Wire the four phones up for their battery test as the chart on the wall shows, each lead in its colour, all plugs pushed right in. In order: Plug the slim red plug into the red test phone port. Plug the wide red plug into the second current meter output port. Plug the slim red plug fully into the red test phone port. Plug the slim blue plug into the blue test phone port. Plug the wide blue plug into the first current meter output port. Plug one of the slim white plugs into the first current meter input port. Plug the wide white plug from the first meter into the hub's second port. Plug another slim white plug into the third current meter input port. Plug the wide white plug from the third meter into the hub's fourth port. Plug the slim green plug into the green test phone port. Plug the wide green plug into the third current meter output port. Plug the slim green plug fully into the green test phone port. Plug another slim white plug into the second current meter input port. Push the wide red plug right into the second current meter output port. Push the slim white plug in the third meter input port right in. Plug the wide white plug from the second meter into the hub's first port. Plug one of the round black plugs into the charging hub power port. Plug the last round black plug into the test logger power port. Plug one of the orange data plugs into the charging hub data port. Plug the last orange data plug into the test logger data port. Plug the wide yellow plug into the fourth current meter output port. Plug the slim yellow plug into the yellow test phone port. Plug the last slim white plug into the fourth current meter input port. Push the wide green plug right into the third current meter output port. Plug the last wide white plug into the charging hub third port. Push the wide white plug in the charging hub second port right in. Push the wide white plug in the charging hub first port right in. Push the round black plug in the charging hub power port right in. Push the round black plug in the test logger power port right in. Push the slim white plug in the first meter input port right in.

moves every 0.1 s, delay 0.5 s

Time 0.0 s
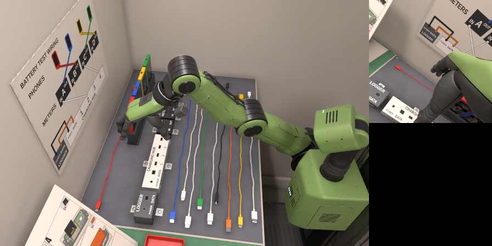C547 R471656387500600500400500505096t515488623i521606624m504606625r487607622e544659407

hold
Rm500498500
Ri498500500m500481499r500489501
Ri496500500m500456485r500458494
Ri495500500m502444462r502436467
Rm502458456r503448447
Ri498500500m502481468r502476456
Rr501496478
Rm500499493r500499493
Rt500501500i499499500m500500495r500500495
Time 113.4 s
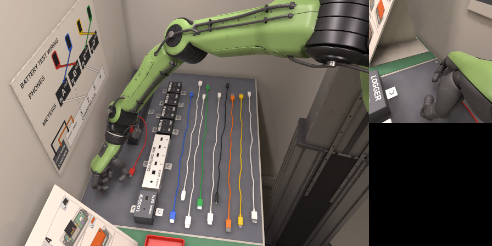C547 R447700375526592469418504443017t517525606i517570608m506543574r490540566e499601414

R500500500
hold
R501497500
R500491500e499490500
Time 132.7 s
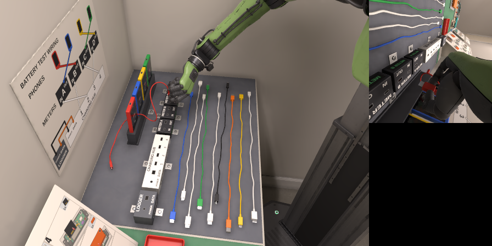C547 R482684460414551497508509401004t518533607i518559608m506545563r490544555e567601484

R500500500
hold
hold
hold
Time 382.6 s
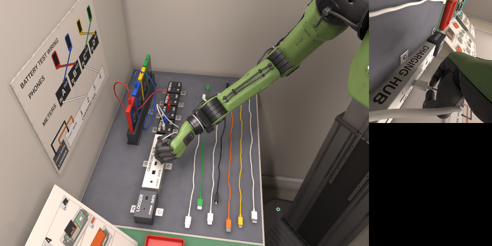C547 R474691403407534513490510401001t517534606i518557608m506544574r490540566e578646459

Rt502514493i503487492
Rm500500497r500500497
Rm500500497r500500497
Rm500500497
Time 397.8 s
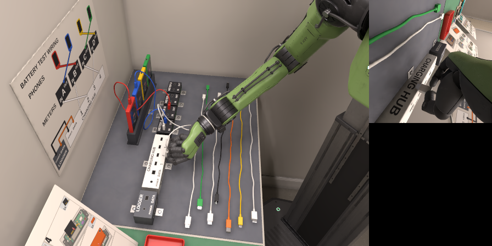C547 R483694404410542513490509401004t518532607i518558608m506544563r490543556e584644461

Rm500500504r500499503
hold
R502501501
R504502502500500499500
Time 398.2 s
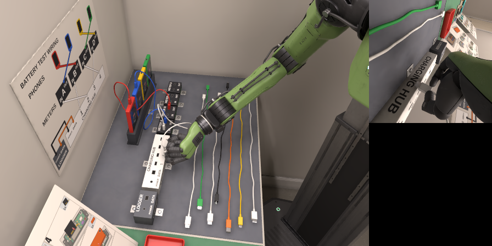C547 R482694404410541513490510401004t518532607i518558608m506544563r490543556e583645461

R505504504
R504508506500500499500
R502511505
R500513503
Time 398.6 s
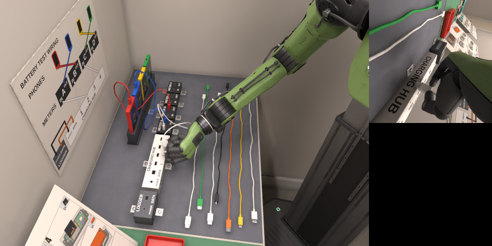C547 R482694404410541513490510401004t518532607i519558609m506544567r490542559e583645461

R499511501500500501500t500503498i501494497
R499509501t500504498m500500499
R499506501i501493497m500500498r500500499
R499505501501500500500t500505498m500500497r500501498
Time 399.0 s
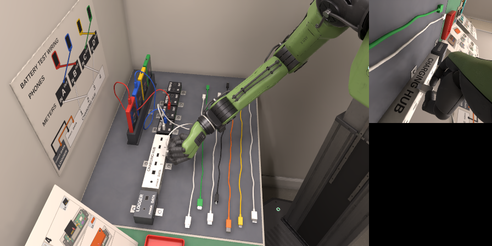C547 R484696406410542513490509401004t518532607i518559609m506544567r490542559e584644462

hold
R499501500500500500500m500500498r500501498
R500500500
hold
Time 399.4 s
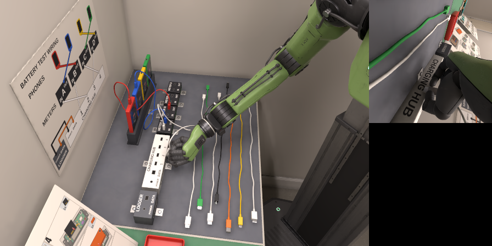C547 R484700406410541513490509401004t518532607i518559609m506544567r490542559e584645460

hold
hold
hold
hold
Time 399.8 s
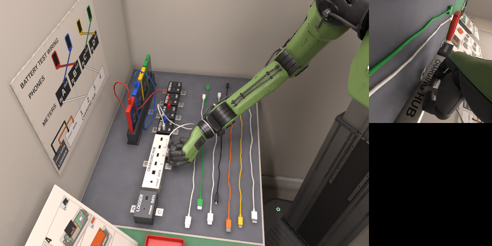C547 R484701406410541513490510401004t518532607i518559609m506544564r490543557e585646459

R499502500
R499503500
R499504500500500501500
R499504500
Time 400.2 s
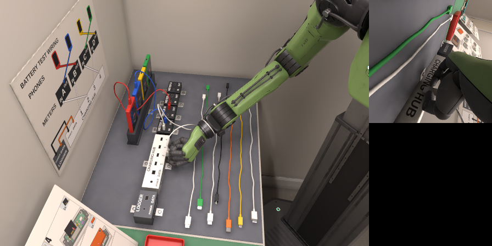C547 R484701406410541513490510401004t518532607i518558609m507544563r490543557e585646459

hold
hold
hold
R498500501t500503499i500496499
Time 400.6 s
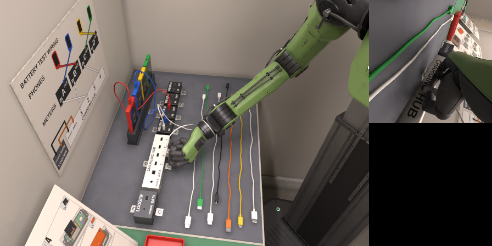C547 R484701406410541514490510401004t518532607i518558609m507544563r490543557e585646458

Rt500499500i500499500
Rt500498500i500502500
R497500501t500497501i500503500
R497500501t500498500
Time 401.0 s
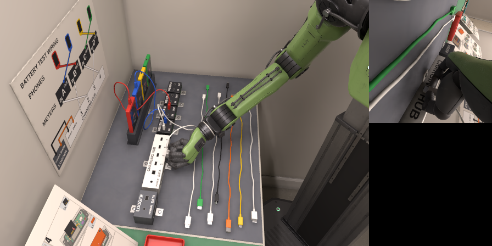C547 R484702406409540513490509401004t518532607i518558609m507544563r490543557e585647457

R498500500
R498499500500500501500i500501500m500500501
R498499500
hold
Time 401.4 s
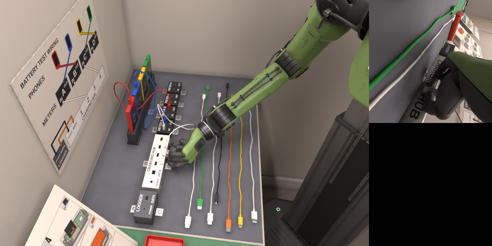C547 R483702406409540513490510401006t518531607i518559609m507544563r490543557e585647457

hold
R499500500
hold
hold
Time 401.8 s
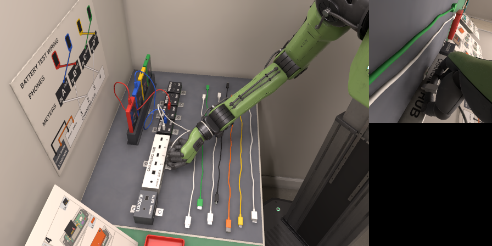C547 R482702406409539513489509401008t518529607i518562609m506544564r490543557e584647457

R500499500
R501498500
R501496500500500499500t499500501
R502494500
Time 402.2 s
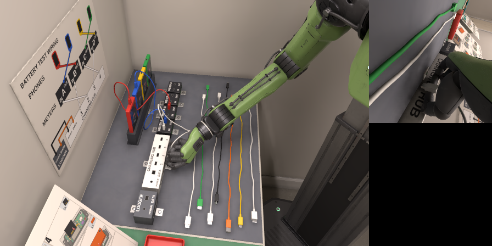C547 R482702406409539514489510401008t518530607i518562609m506544564r490543557e584647457

hold
hold
hold
Rt500506499i500495499m500499510r500497510
Ri500494499
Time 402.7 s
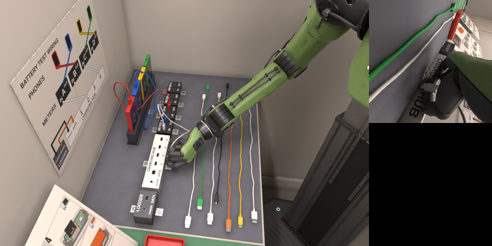C547 R482702406409540513489509401009t518529607i518562609m506544564r490543557e584647458

Rt500504499i500496499
Rt501503497i501497497m500501502r500500501
Rt501506496i501494496m500500498r500500497
Rt501509495i502492495m500500497
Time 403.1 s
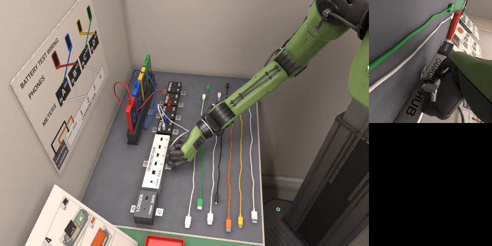C547 R483701406409540513490510401009t517529608i518562609m506544564r490543557e584646459

Rm500500497r500500497
Rt501509496i502492497m500500497r500500497
Ri501492497m500500497
Rm500500497r500500497
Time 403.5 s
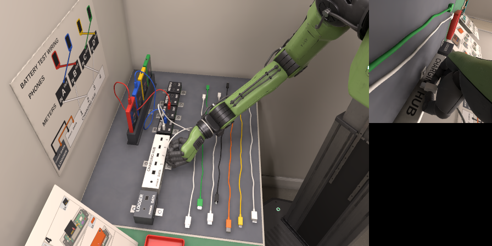C547 R483701406409540513490510401005t517532608i518560609m507543573r490540566e584646459

Rm500500497r500501497
hold
Rm500500497r500501498
hold
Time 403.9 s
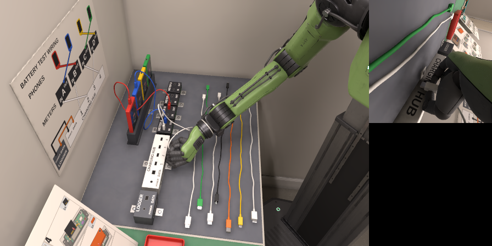C547 R483701406409540513490510401003t517533606i519559607m507544570r490540562e584646459

R501497500500500500500m500501498r500501498
R502495500
R502490499499499500500
R501486499497498500500m500501499r500501499
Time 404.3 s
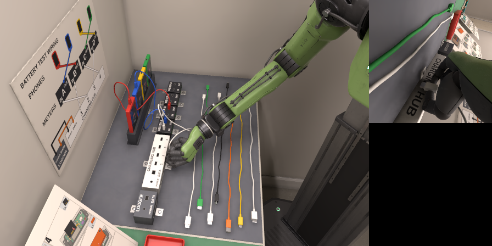C547 R483701406409540513490510401003t518533607i518559608m507544566r490541558e584646459

R499484497494498501500
R496484494492498502500
R494488496493499502500
R494493499496499501500
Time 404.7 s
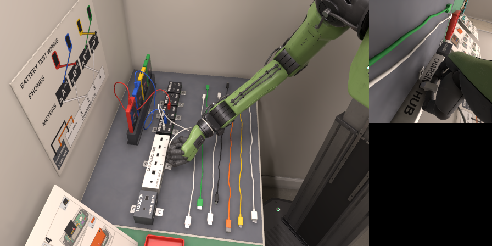C547 R483699406409540513490509401004t518533607i518559608m507544564r490542556e584646459

R496497500498500501500
hold
hold
R500499500500500500500
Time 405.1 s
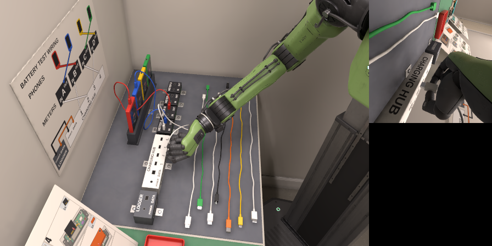C547 R482693404408540507493500400004t518533607i518559608m507545563r490543556e583643463

hold
hold
hold
hold
hold
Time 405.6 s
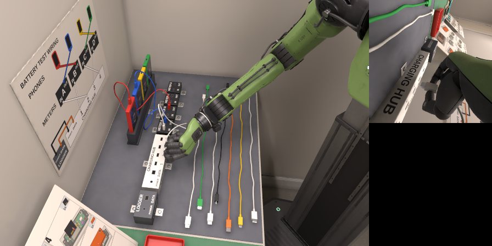C547 R481692404408539505493497400004t518533607i518559608m507545563r490543555e581643464

R502496503500499499500
R505492506501498498500
R508490510501497496500
R510490513502497494500
R508492511502497495500
R505495507501498497500
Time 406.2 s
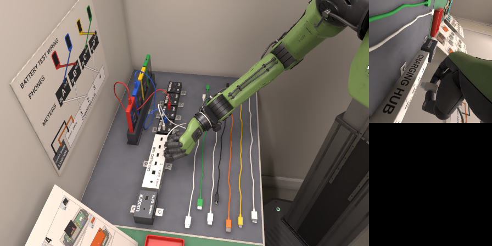C547 R481691404408539505493497400004t518533607i518559608m507545563r490543555e581642464

hold
hold
hold
B500500501
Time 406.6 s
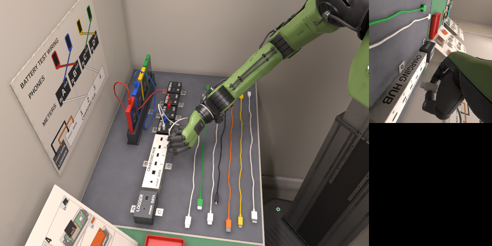C547 R484688408410544502497499400004t518533607i518559608m507545563r490543555e579635472

B496500511
B491500529
R501499500 B485499546
R502498499 B482499555
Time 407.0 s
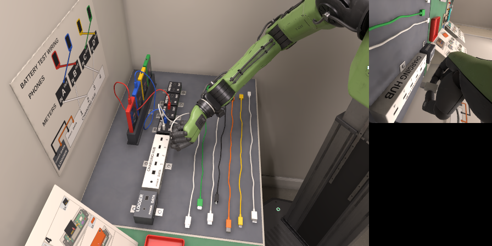C547 R485687410412547501499500400004t518533607i518559608m507545563r490543555e578631476

B482499554
B485499545
B490500529
hold
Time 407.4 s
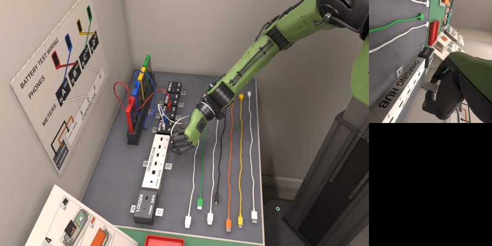C547 R486687404412547496505500400004t518533607i518559608m507545563r490543555e576632475

R499501501
hold
hold
hold
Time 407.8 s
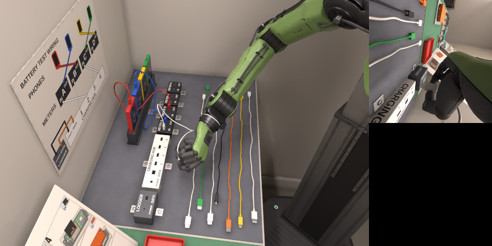C547 R491686387413547483519500402004t518533607i518559608m507545563r490543555e569632471

hold
hold
hold
hold
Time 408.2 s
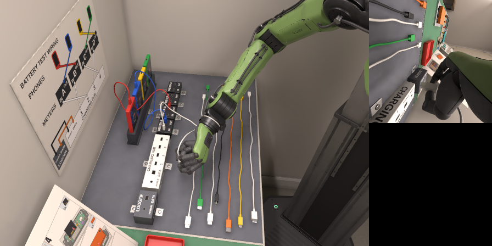C547 R491687387413547483520500402004t518533607i518559608m507545563r490543555e568632471

R499500501
R495502507501501499500
R489505514503502497500
R484506524504502495500
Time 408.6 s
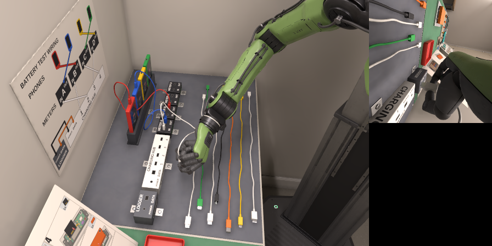C547 R491687387413547483520500402004t518533607i518559608m507545563r490543555e568632471

R481506531504502494500
R485504527503502494500
R491504518502502496500
R497502508501501498500
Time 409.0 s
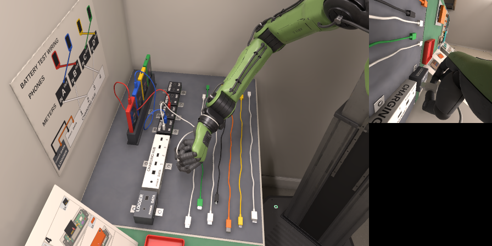C547 R490687389414548484519501402004t518533607i518559608m507545563r490543555e567631471

R499500502500501499500
hold
R500500500
hold
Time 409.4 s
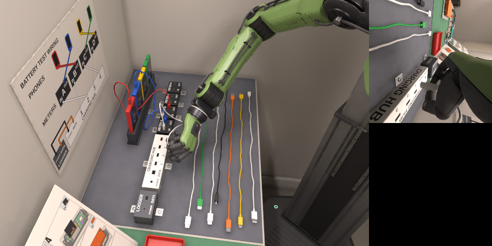C547 R483690400418556489516505401004t518533607i518559608m507545563r490543555e559622475

hold
hold
hold
hold
hold
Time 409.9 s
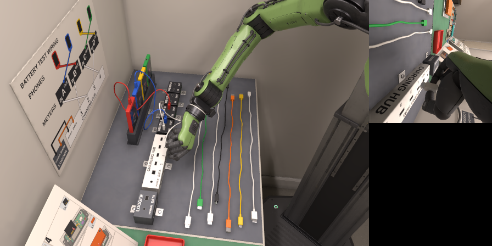C547 R483690402418557490515505401004t518533607i518559608m507545563r490543555e558621476

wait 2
R495505501498501502500
R490510502497502504500
R488511503497502504500
R490508502498502503500
R491505501499502502500
R490502501499502502500
R490501502499501502500
